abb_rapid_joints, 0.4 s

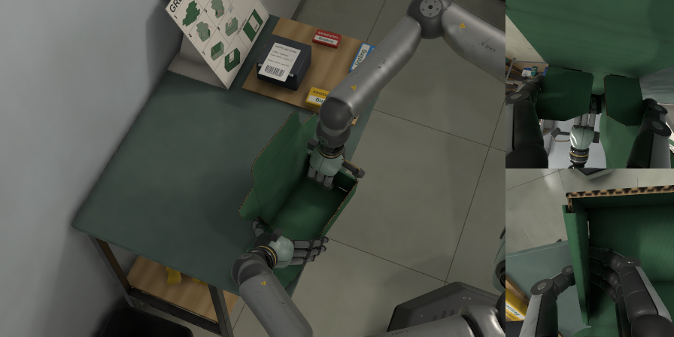R joints 98 21 -116 95 -70 1 82, 538 -122 828, 5 -7 -100, 17 98 -6, 3, tips 0 -16 143, 23 6 144, 0 5 145, -23 4 145. L joints 90 40 -121 87 -20 36 -33, 558 70 843, -8 -76 -64, 100 -9 -2, 126, tips 0 89 136, 23 -71 146, 0 -84 141, -23 -83 142. Torso joints 696. Base. Camera 284 731 2371, 24 -45 -86, -92 -40 -5
T_ROB_R: MoveAbsJ [98.0,21.3,-115.5,94.7,-69.6,1.5,82.3], vmax, fine, tool0;
T_ROB_R: g_MoveTo 3.0;
T_ROB_R: Set_thumb [0.0,-16.0,142.8];
T_ROB_R: Set_index [23.0,5.7,144.0];
T_ROB_R: Set_middle [0.0,4.7,145.1];
T_ROB_R: Set_ring [-23.0,4.0,144.7];
T_ROB_L: MoveAbsJ [90.1,39.8,-120.8,87.3,-20.3,36.0,-33.4], vmax, fine, tool0;
T_ROB_L: g_MoveTo 126.1;
T_ROB_L: Set_thumb [0.0,89.2,136.4];
T_ROB_L: Set_index [23.0,-71.4,146.0];
T_ROB_L: Set_middle [0.0,-84.2,140.8];
T_ROB_L: Set_ring [-23.0,-82.6,141.6];
Set_torso [696.5];
Set_base [0.0,0.0,0.0];

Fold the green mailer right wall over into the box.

T_ROB_R: MoveAbsJ [96.8,21.0,-116.2,93.5,-68.7,1.2,81.7], vmax, fine, tool0;
T_ROB_R: g_MoveTo 0.0;
T_ROB_R: Set_thumb [0.0,8.2,130.8];
T_ROB_R: Set_index [23.0,-4.3,139.8];
T_ROB_R: Set_middle [0.0,-8.0,139.9];
T_ROB_R: Set_ring [-23.0,-8.4,139.0];
T_ROB_L: MoveAbsJ [90.1,39.6,-120.8,87.0,-20.3,36.1,-33.3], vmax, fine, tool0;
T_ROB_L: g_MoveTo 118.4;
T_ROB_L: Set_thumb [0.0,52.1,150.2];
T_ROB_L: Set_index [23.0,-54.6,151.6];
T_ROB_L: Set_middle [0.0,-62.7,149.3];
T_ROB_L: Set_ring [-23.0,-58.9,150.5];
Set_torso [695.4];
